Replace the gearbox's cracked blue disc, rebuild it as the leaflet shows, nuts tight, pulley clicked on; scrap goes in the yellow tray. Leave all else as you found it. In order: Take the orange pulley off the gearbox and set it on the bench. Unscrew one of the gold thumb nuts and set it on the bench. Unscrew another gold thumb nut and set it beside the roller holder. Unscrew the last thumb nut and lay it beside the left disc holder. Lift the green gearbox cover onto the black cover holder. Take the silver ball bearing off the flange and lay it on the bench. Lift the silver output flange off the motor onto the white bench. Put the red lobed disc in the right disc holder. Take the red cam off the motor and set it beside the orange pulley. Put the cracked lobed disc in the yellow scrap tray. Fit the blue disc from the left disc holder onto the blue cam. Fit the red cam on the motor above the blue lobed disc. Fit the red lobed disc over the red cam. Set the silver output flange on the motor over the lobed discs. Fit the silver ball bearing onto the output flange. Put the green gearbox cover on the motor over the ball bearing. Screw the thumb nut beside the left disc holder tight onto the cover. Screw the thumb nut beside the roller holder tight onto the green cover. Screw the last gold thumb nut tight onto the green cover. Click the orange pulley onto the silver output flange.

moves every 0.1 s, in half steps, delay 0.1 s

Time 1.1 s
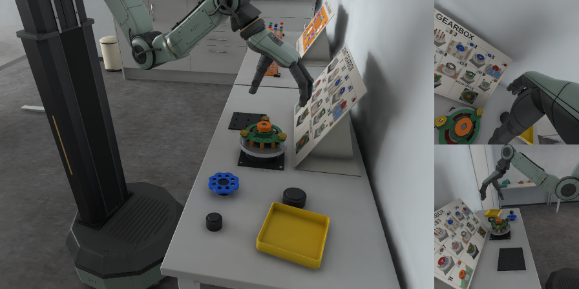C533 R538587450500600500592500460115t519487648i527625649m505626650r484626645e448573501

hold
B500500498
B500500493
B500500486
B500500480
R499500498 B500500474
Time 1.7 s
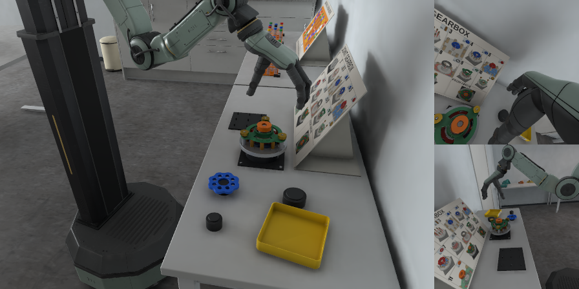C533 R535587446500600500590500457115t519487648i527625649m505626650r484626645e447573500

B500500467
B500500461
B500500456
B500500452
R499500498 B500500447
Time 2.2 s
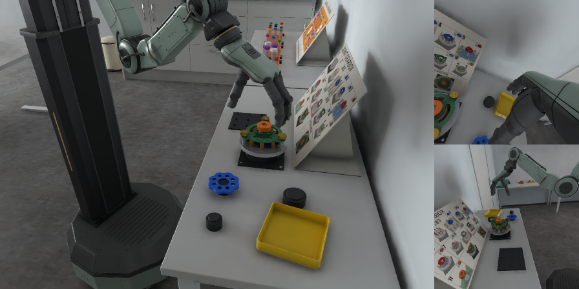C533 R519587425500600500583500445115t519487648i527625649m505626650r484626645e440573492

B500500443
R498498500 B500500440
B500500437
B500500435
B500500433
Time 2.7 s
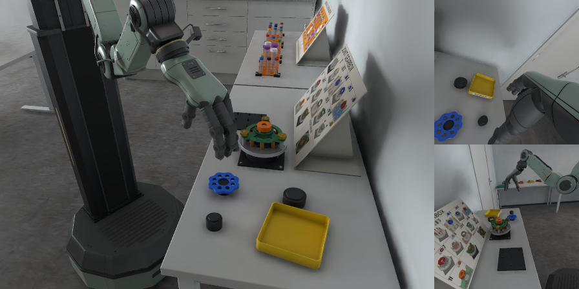C533 R489587397500600500568500427115t519487648i527625649m505626650r484626645e428573480

B500500432
B500500433
B500500433
R500500500 B500500434
B500500436
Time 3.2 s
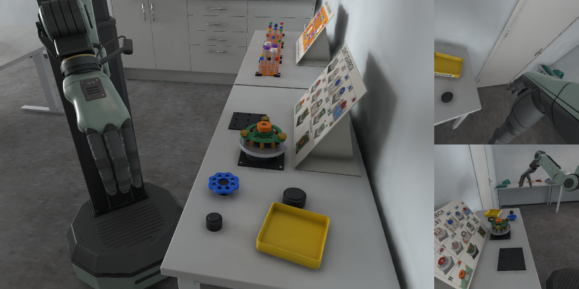C533 R448587375500600500547500412115t519487648i527625649m505626650r484626645e411573471

B500500439
B500500442
B500500446
B500500450
R502500500 B500500454
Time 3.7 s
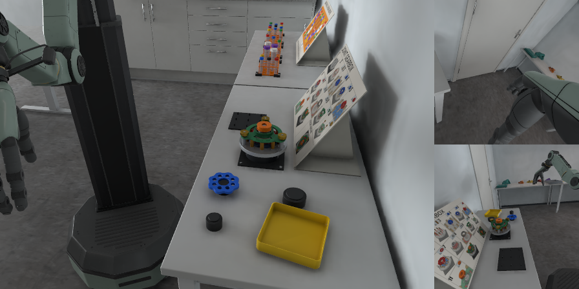C533 R409587365500600500526500403115t519487648i527625649m505626650r484626645e393573467

B500500460
B500500466
R502500500 B500500472
B500500477
B500500484
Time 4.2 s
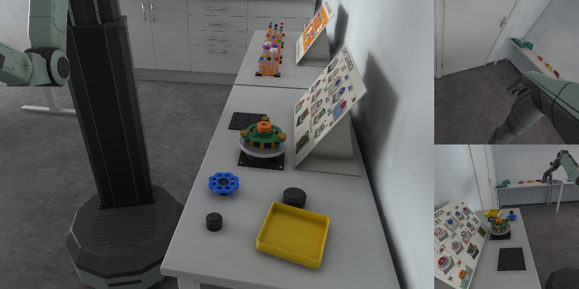C533 R384587363500600500513500401115t519487648i527625649m505626650r484626645e382573466

R504500501 B500500491
B501500497
B509500503
B520500510
B532500516
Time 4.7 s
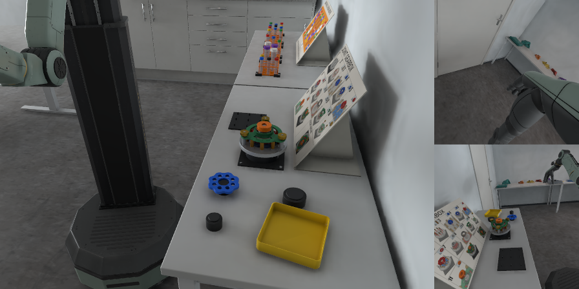C533 R382587361500600499511499401115t519487648i527625649m505626650r484626645e381573465

B542501520
B549501523
B553501523
B554501524
B551501523
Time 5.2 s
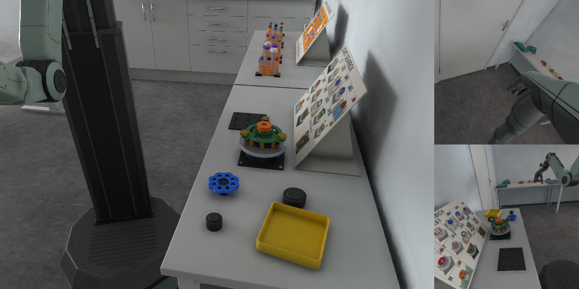C533 R400587336500600500519500402115t519487648i527625649m505626650r484626645e390573442

B545501520
B536501516
B525500511
B513500505
hold
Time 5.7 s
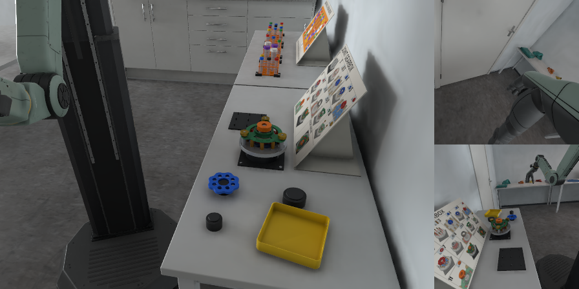C533 R416588317500600500525501403115t519487648i527625649m505626650r484626645e400573420

hold
hold
R500500498
hold
hold
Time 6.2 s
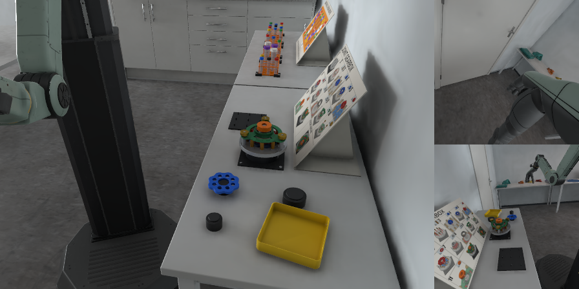C533 R416587317500600500525500403115t519487648i527625649m505626650r484626645e400573419

hold
hold
hold
Ri501500500m501500500r500488501
Ri502500500m502500500r500451492
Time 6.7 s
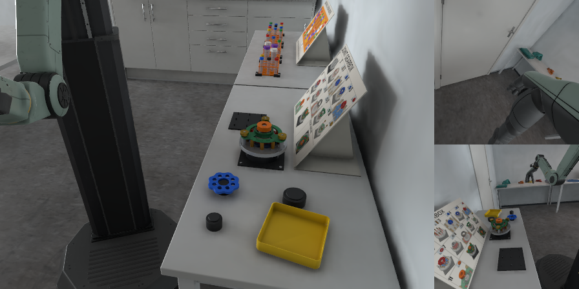C533 R416587317500600500525500403115t519487648i527625649m505626650r484626645e400573419

Ri503500500m502500500r501430465
Rm502500500r503439438
Rr502471444
hold
hold
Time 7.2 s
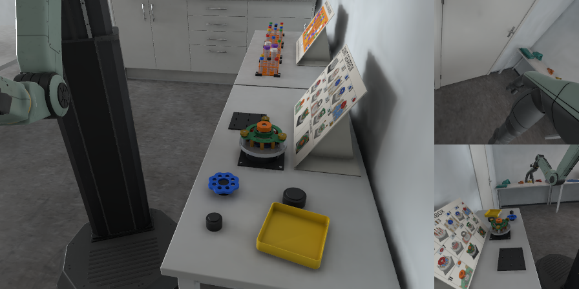C533 R416587317500600500525500403115t519487647i530625649m508626650r486548584e400573419

R501500502i500499500
R508500510500494500500t500504501i500494501m500496500
R519500523500488500500t500507501i500491501m500493500
R537502549500482500500t500510501i500489500m500490500
R554502572500480500500t500510500i500489500m500489500
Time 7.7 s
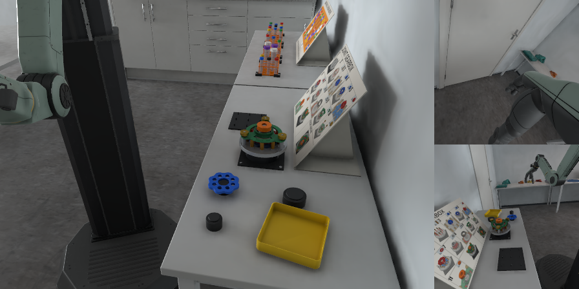C533 R419587321500600500531500405108t520492649i530617650m508621650r487548580e400574421

R565502585500480500500t500510500i501490500m500489500
R569504592502480500500t500511500i501490500m500489500
R571504594502480500500t500511500i500489500m500489500
R571504594502480499500t500511500i500489500m500489500
R571504594502480499500t500511500i500495500m500489500
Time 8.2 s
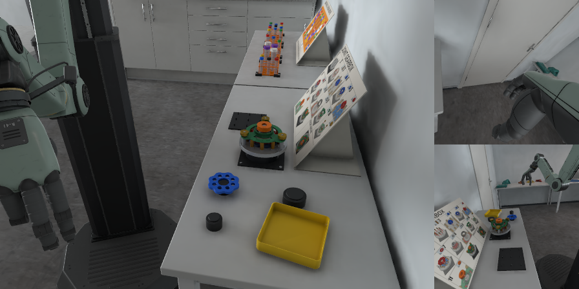C533 R438588345499600499549499413074t520509649i531600650m508603650r487548580e405582435

R573504595502482499500t500503500i500495500m500495500
R573504595502482499500t500503500m500496500
R573504595502482500500t500503500i500498500
R571504594502484500500t500511499i499495499m500494499r500500498
R571506592502484499500t499500500i500500499m500499500r500500499
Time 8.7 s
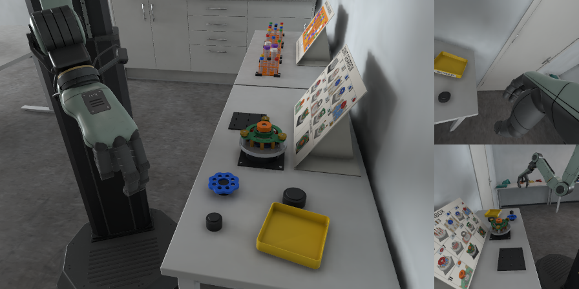C533 R458589371499600499563500422058t520517649i531594650m508594650r487548580e408586451

R571506592502482499500t500503500i500498500m500498500
R573506595502482499500t500497500i500503500m500502500r500500501
R573506595502482499500t500499500i500501501
R571506594502482499500
R571506592502484499500
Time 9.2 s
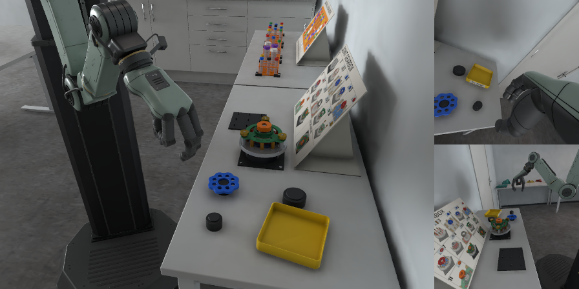C533 R478591397499600499575500434055t519519649i530593650m508593649r487548580e408588462

R571506594500484498500
R573506595500482498500
R573508593502482499500
R573508593502482499500
R571508592502482499500
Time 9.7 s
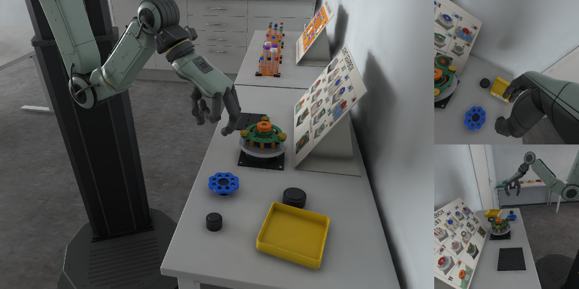C533 R497593423499600499584500447055t519519649i530593650m508594649r487548580e410589467

R571510592502482499500
R571512592500482498500
R573512593500482498500
R571514592502480499500
R569516588502480499500
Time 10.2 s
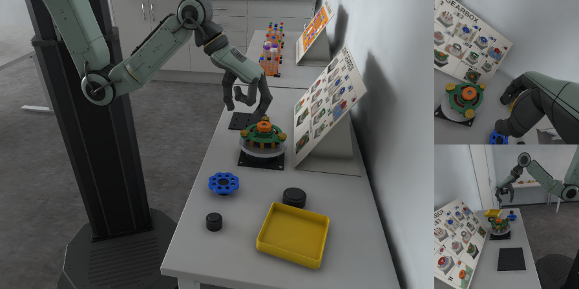C533 R517596449499600499592500462055t519519649i530593650m508594649r487548580e418588470

R562518582502480499500
R551518567502482499500
R539520549500484498500
R526518529501488496500
R513516514502492499500
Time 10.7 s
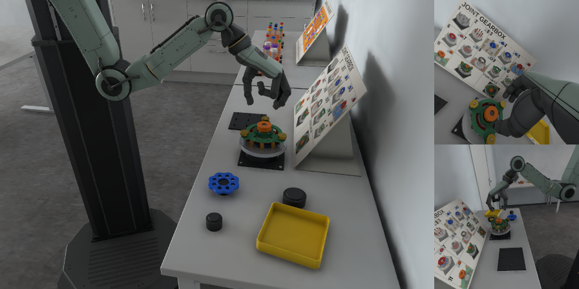C533 R531601467499600499598501478055t519519649i530593650m508594649r487548580e426586473

R503508505502496499500
R500502500500498498500
hold
hold
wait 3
R500512500
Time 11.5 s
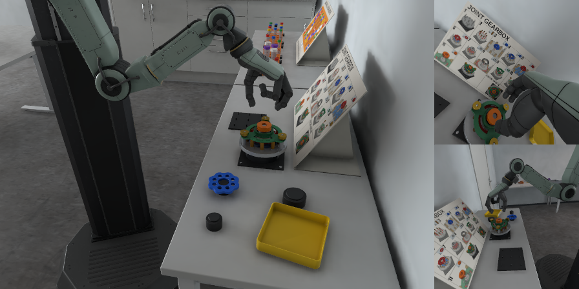C533 R532603468500600500598500481055t519519649i530593650m508594649r487548580e426586473

R500526498
R501540494
R502548492
R500548494
R499542498
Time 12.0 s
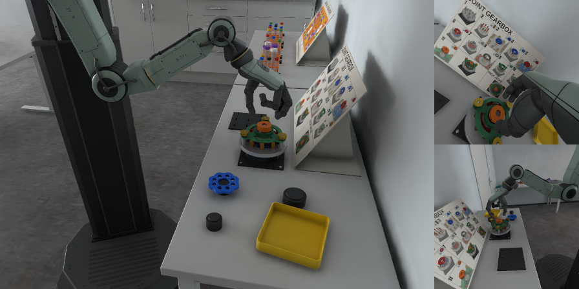C533 R533611467500600500598500481055t519519649i530593650m508594649r487548580e423587473

R500532500
R500524502
R500518502
R500512500
hold
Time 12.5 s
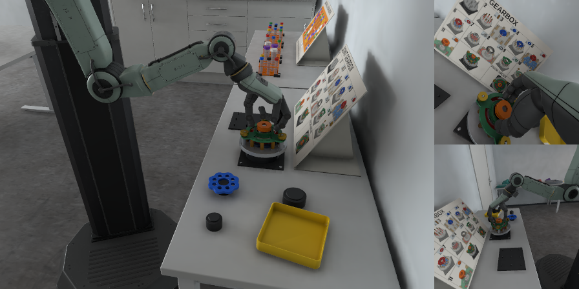C533 R533619467500600500598500481055t519519649i530593650m508594649r487548580e420587473

R498502500
hold
hold
Rt500502500i500498499m500499500
Rt500505500i500494499m500496500
Ri500495500
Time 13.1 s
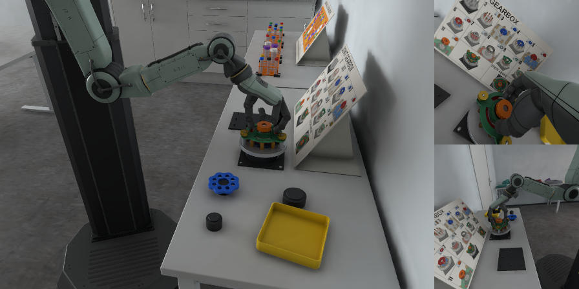C533 R532620467500600500598500481054t519520649i530592650m508593649r487548580e419587473

Rt500505500i500496500m500496500
Rt500504500i500496500m500496500
Rt500504500i500495500m500496500
Rt500504500m500496500
Rt500504500i500496500m500501500
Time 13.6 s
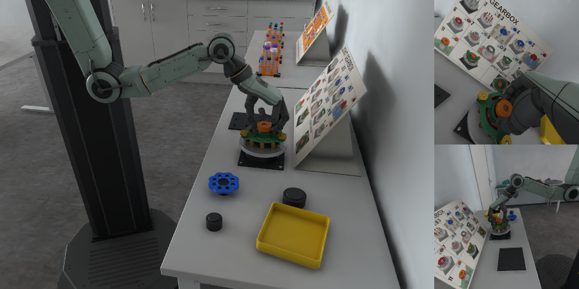C533 R532620467500600500598500481040t520526649i530584650m508587650r487548580e419587473

Rt500499500i500495500
Rt500505499i500498499m500497499r500500499
R500500500t501512498i499495499m500494499r500500496
Rm500494499
Rt501506499i499496499m500498500r500500496
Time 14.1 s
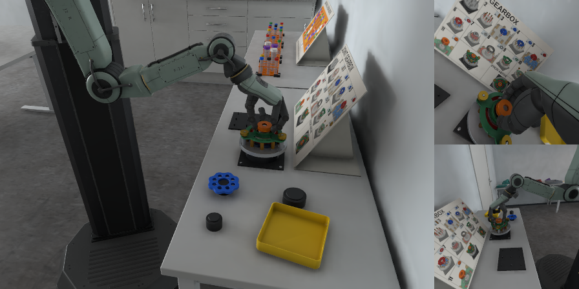C533 R532620467500600500598500481035t520530648i531583650m508584649r487548577e419587473

Rt501506499i500495499r500500497
Rt501508498i500494498m500497499r500500497
Rt501509498r500500497
Rt501511498i499492499m500495499r500501497
R500498500r500501497
R500494500r500501497
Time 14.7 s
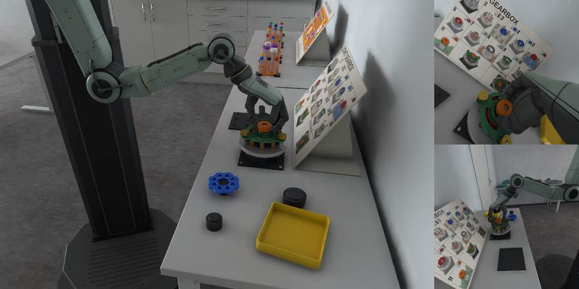C533 R532620467500600500598500481035t520530648i531583649m508584649r487549572e419587473

R500488500
R500478500t501513497i499491498r500501498
R500468498500502500500t501516496m500495498
R495470488500514500500t501516496i499491497m500494498r500502499
R493474471500528500500r500502499
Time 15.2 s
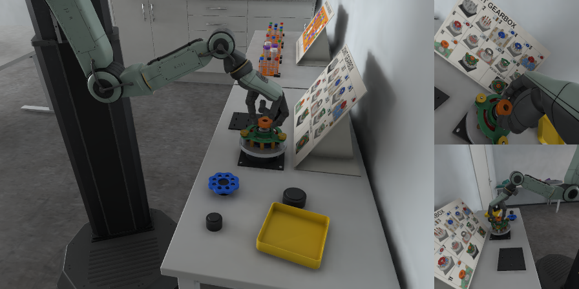C533 R532616467500600500598500480033t520530648i531582650m508583649r487550568e421587473

R487488445500544500500t502516496i498490497
R481506419500554502500i498490498
R477524405500558502500
R476538401500558500500
R475552405500556500500
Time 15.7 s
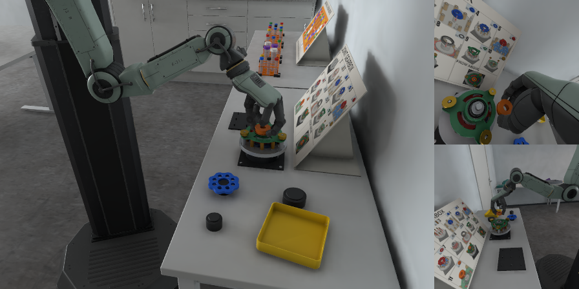C533 R528615450500600500581500442033t519531648i531582650m508583649r487552567e421587472

R476560409498554501500
R481568421498550501500
R483572436498544500500
R489568456498534500500
R492562473498524501500
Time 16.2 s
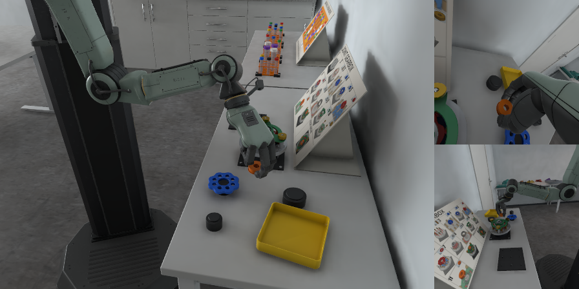C533 R522632427500600501544501410033t519531648i531582650m508583649r487552567e422587470

R495548488498514501500
R499534498498506500500
R500524500
R500516500
R500508500
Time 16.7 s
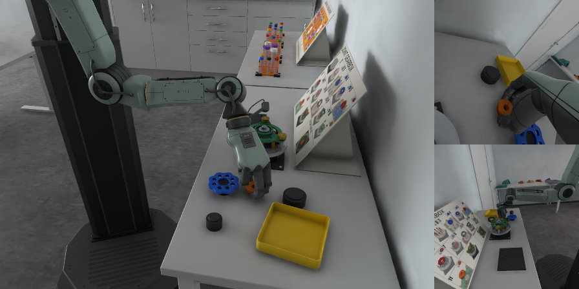C533 R521644423500600500532500405033t519531648i531582650m508583649r487552567e423586469

R500504500500502500500
hold
hold
Rt502512497i499493498m500495498
R498502500500498500500t501504499i500498499m500498499
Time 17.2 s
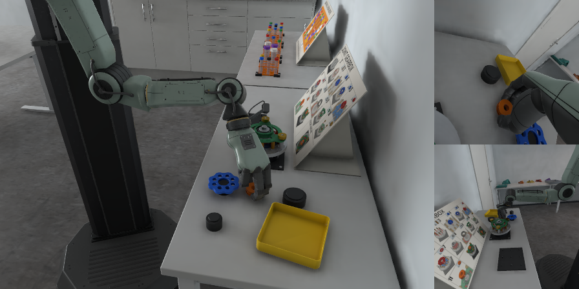C533 R522644423500600500532500405033t519531648i531582650m508583649r487552567e424586469

Rt500499500i500501500m500501500
R500500502500502500500
Rt500499500m500501500
R500496500500498502500t500499500i500501500m500501500
R500484500t500497500i500503500m500503500
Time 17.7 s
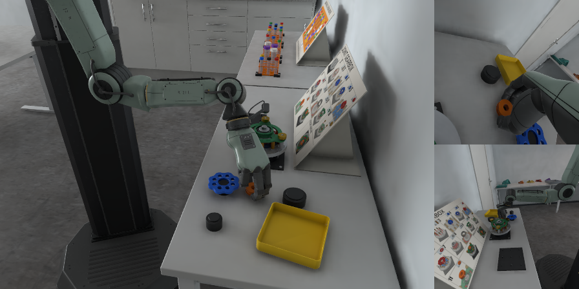C533 R521644424500600500532500405037t519528648i531584650m508585649r487552567e423586469

R500472500t500493500i500508500m500507500r500498503
R500472500t500490500i500510500m500509500r500497507
R500476500t500493500i500507500r500497508
R500486500m500503501r500498508
R500496500500502500500
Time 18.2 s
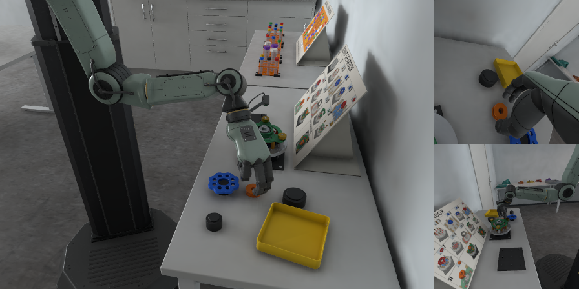C533 R521638424500600500533500405056t519519648i531594650m508594649r487549575e423586469

Rr500500503
Rt501500500r500500502
hold
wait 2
R502486500500498500500t500503500i500496500m500496500
R503472505500494500500t500505500i500493500m500495500
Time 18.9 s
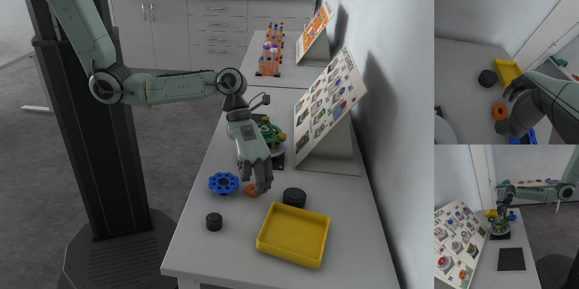C533 R521638424500600500532500405056t520519648i531594650m508594650r487548580e424586469

R512452518500488500500i500495500m500495500
R522436535500484500500t500504500i500495500m500495500
R536430553500478500500t500503500i500495500m500495500
R545436565500474500500t500503500m500496500
R550444572500474500500t500503500
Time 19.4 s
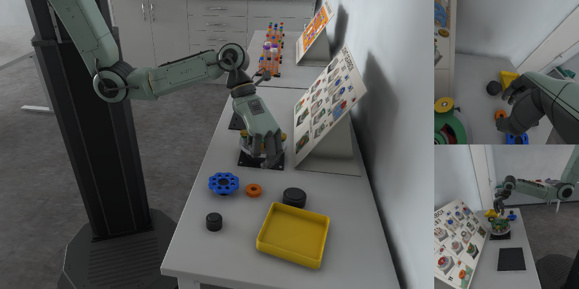C533 R528622433500600499546499411042t520525648i531585650m508586650r487548580e426586470

R553450577502472500500t500503500
R551464575502472500500t500503500i499498500m500497499r500500499
R547478568500474500500t499500500i499500500m500499500r500501500
R538496555502478500500t500501500r500501500
R527510542502480500500i500501500r500500501
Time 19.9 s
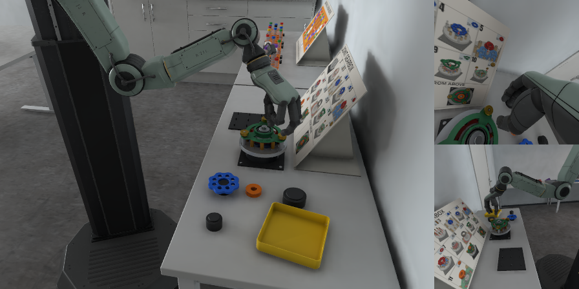C533 R542612453500600499567499426036t520528648i530583650m508583650r487549579e436582474

R515516522500488498500
R504516507500494498500
R498512500
hold
R500500500
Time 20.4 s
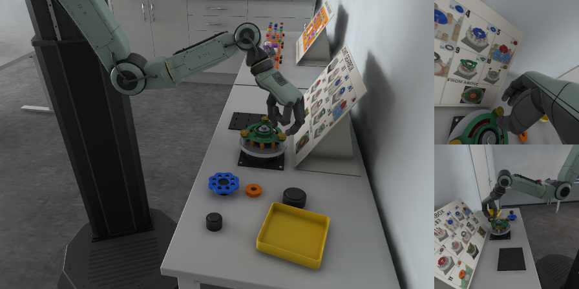C533 R544616457500600499573500432036t520528648i530583650m508583650r487548580e436582475

hold
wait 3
R500510500
R500520502
R498524501
R498524500
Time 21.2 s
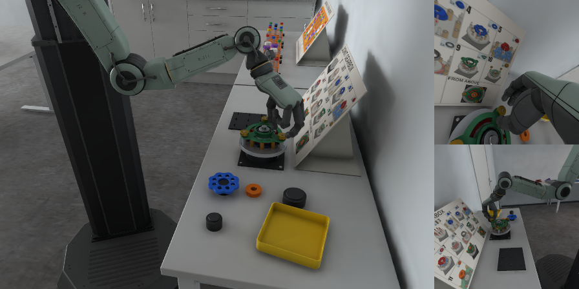C533 R544618457500600500573500432036t520528648i530583650m508583650r487548580e436582475

R498520500
R500514500
hold
hold
Rt499497501
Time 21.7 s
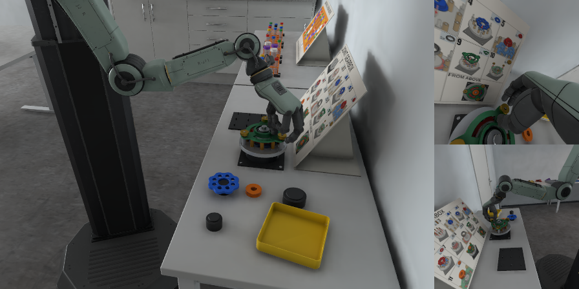C533 R544622457500600500573500432033t520531648i530583650m508583650r487548580e435583475

Rt499496501
Rt499498501i500498500m500498500
Rt499502501i500495500m500495500
R498502500500498500500t499503500
Rt500504500i500495500m500495500
R500502500500498500500t500505500i500495500m500495500
Ri500495500m500495500
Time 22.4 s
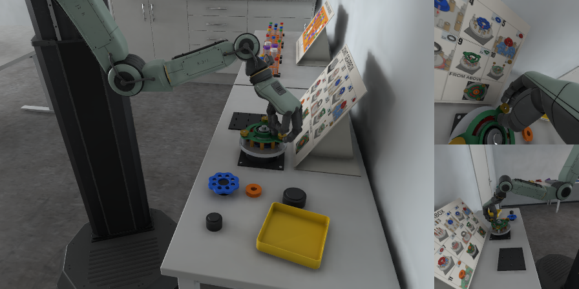C533 R544622457500600500574500432025t520534649i530578650m508578650r487548580e435583475

R500500498500498500500t500505500i500499500m501500500
Rt500505500
R500502500500498500500t500505498i500496499m500496498r500500499
R500502500t501516495i499490497m499489496r500500497
R500502500500494500500t502527490i498484495m499484494r500500496
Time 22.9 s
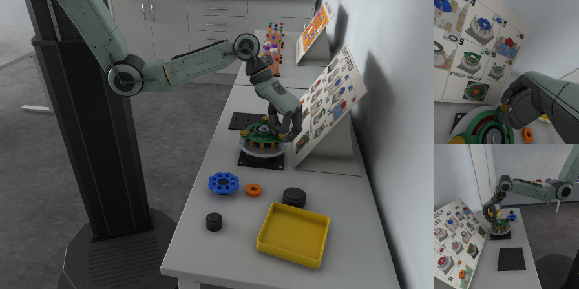C533 R544622457500600500575500434019t520538649i531575650m508576650r487548580e435583474

R500500500500476500500t503530488i497484494m499483493
R498500500500454500500r500500496
R498500500500442498500i498485495
R500500500500438498500r500500497
R500500500500438500500t501529489r500501497
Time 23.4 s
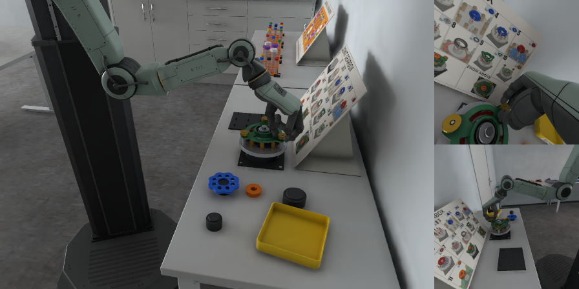C533 R544622457500600500593500464015t522540648i531574650m508574650r487549574e431584472

R500500500500438500500
R500500500500436500500r500501497
R500500498502436500500
R500500498502438500500r500501497
R500500500500442498500
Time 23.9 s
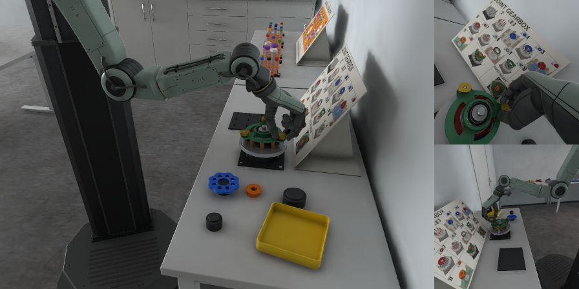C533 R544622457500600500597501525015t521539648i531573650m508574650r487550570e434583466

R502500500500464500500
R502500500502488500500t501529488r500501499
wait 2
Rt500523492i498490496m500489495
R500500500500500500500t500508498i499497499m500496499
Rt500499500i500501500m500501500
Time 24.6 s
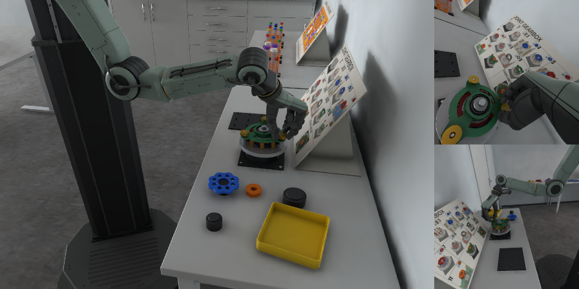C533 R544622456500600500589500546016t521539648i531573650m508574650r487551567e438580462

hold
Ri500501500
R499500504t500500499m500501500
R499500520t500498500i500503500m500503500
R502500533t500496500i500505500m500505500r500498504
R514500516t499496500r500499506
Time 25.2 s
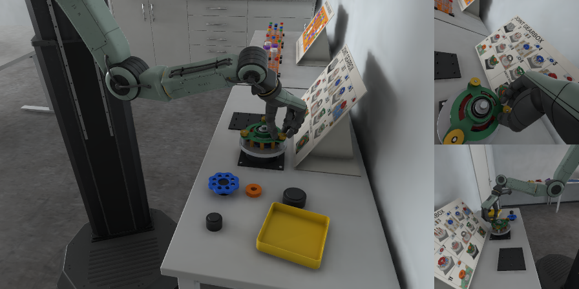C533 R544622459500600500589500546023t521535648i531576650m508577650r487551568e438581463

R527500484i499502500m500502500r500499506
R522500462500502500500t498498500r500499507
R510500451t493502500r500499506
R494500459t491507499r500499505
R474500479t497505499
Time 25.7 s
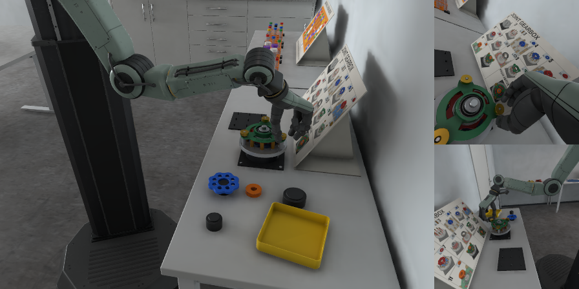C533 R548622453500600500589500545032t519529649i531579650m508580650r487549578e442579461

R462500503t500502500
R463498524t502501500i500499500
R472502538i500493499
R487502542500498502500i500490498
R505504536i499494498m501493498
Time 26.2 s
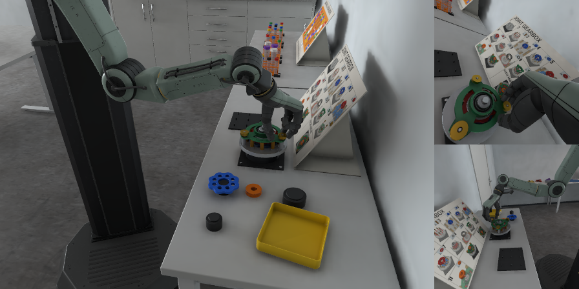C533 R541622457501600500589499545032t519532649i531581650m507586651r487549579e435582463

R523502522i500499500m501492498
R533498498i500502500
R535500478i500502501m501500500
R524500463m500501500
R510500453t494505499
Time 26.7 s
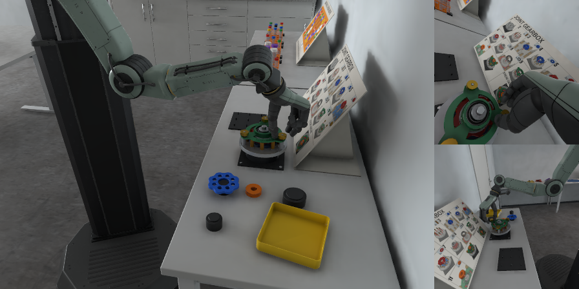C533 R547622459499600500589501545034t526526650i531580650m509579649r487549579e441580463

R493500461t493509499
R474502479
R464500503t500501500
R463498524t501499500
R472502538i500493498
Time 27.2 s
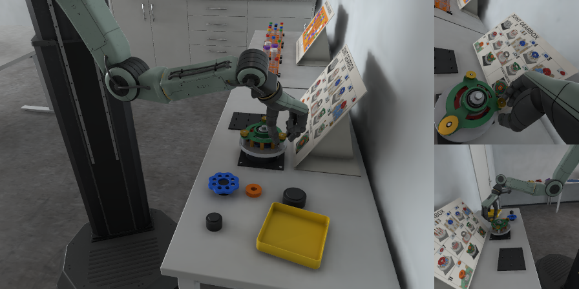C533 R543622453501600500589499545030t519534649i531587651m508579649r487549579e438580461

R487502544i500490498m500499500
R503502538i500493498m501494499
R521502522i500499500m500493499
R535500499i500501500
R536500478i500502501m500499500
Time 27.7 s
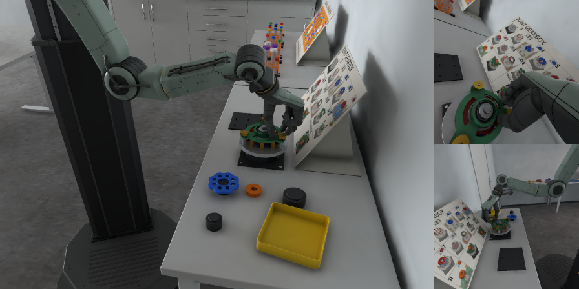C533 R544622461500600500589500545026t519533649i531578649m508579650r487549579e437581464

R524500463m500501500
R510500453t493504499
R493500461t491508499
R474500479t497505499
R464500503t500501500
